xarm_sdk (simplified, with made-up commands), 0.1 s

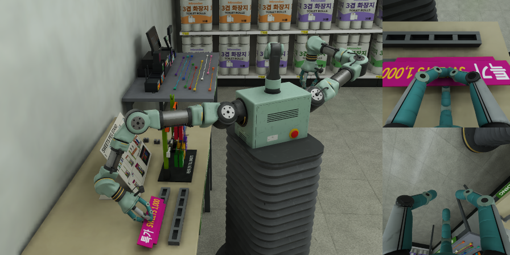R 423 -478 315, 4 5 -100, 43 90 6, 44, tips 0 -30 147, 26 15 147, -26 15 146. L -43 592 46, -31 -64 -70, -93 6 36, 2, tips 0 8 146, 5 0 143, -12 -8 145. Base. Camera -1264 816 1052, 85 -29 -44, -34 -94 -3
right.set_servo_cartesian([423.1, -477.7, 314.5, 176.6, 1.1, 154.5])
right.set_gripper_position(264)
right.move_thumb(0.0, -30.1, 146.8)
right.move_index(25.8, 14.8, 146.5)
right.move_middle(-26.2, 15.2, 146.5)
left.set_servo_cartesian([-43.5, 592.5, 46.0, 153.0, -38.0, -76.5])
left.set_gripper_position(9)
left.move_thumb(0.0, 7.6, 146.0)
left.move_index(4.7, 0.2, 143.5)
left.move_middle(-11.7, -7.6, 145.3)
base.move(0.0, 0.0, 0.0)

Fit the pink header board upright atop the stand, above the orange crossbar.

right.set_servo_cartesian([422.9, -477.8, 314.6, 176.6, 1.1, 154.5])
right.move_index(25.9, 14.8, 146.2)
right.move_middle(-26.5, 15.5, 146.5)
left.set_servo_cartesian([-43.2, 590.5, 59.0, 153.9, -37.6, -76.9])
left.set_gripper_position(188)
left.move_thumb(0.0, -20.0, 126.2)
left.move_index(-25.6, 15.0, 116.0)
left.move_middle(18.7, 11.2, 118.3)
base.move(-0.2, 0.2, 0.0)
